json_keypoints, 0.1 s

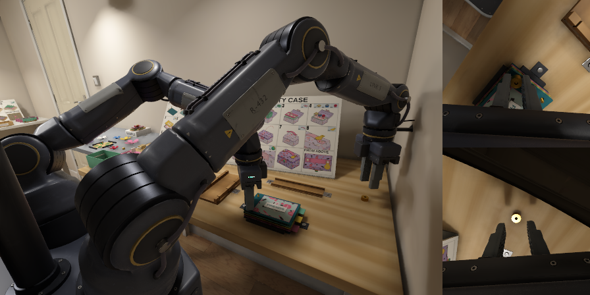R 581 -468 63, 0 0 -100, -87 -50 0, 32. L 364 -208 41, 0 1 -100, 82 57 0, 16. Base. Camera -58 -430 369, 77 54 -33, 55 -83 -7
{"right": {"points": [581.4, -468.5, 182.8, 603.8, -455.1, 62.9, 559.1, -480.8, 62.8]}, "left": {"points": [364.3, -208.5, 160.8, 379.1, -197.7, 40.9, 349.7, -218.0, 40.7]}, "base": [0.0, 0.0, 0.000]}

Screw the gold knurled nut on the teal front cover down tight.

{"right": {"points": [581.5, -468.5, 182.7, 604.0, -455.2, 62.8, 559.3, -480.9, 62.6]}, "left": {"points": [363.6, -208.4, 160.0, 383.9, -194.2, 40.0, 342.9, -222.3, 40.0]}}
